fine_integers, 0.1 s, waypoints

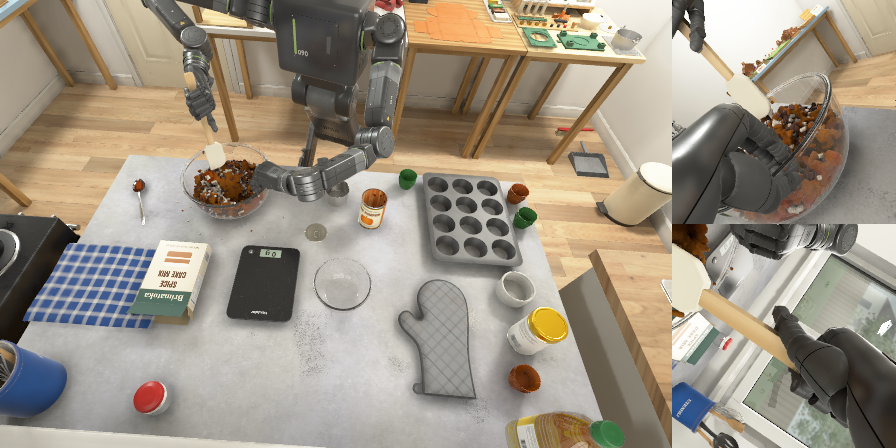R 534 -171 303, 94 -21 -28, 17 97 -16, 0, tips 64 98 76, 23 44 59, 6 45 53, -12 42 47, -28 38 44. L 497 16 103, -11 -41 -91, 24 88 -42, 0, tips 17 -40 123, 21 -54 126, 4 -50 125, -13 -47 122, -27 -52 109. Base. Camera 1067 417 865, -55 -17 -82, -35 94 4
53440,-17140,30281,511,18597,-2756,0,6433,9761,7641,2276,4445,5872,554,4460,5344,-1236,4162,4657,-2825,3826,4404,49695,1648,10297,-3954,-29864,6586,0,1661,-3967,12340,2056,-5424,12552,435,-4970,12545,-1256,-4682,12220,-2684,-5151,10868,0,0,0

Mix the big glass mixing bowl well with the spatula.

51532,-20327,29287,68,18922,-3408,0,6429,9519,7938,2328,4507,5650,554,4670,5324,-1248,4320,4669,-2849,3957,4273,49620,1655,10437,-3931,-29882,6547,69,1154,-7354,10456,1903,-3260,11422,496,-3698,11739,-1168,-4310,12037,-2579,-5193,10872,3,-1,4
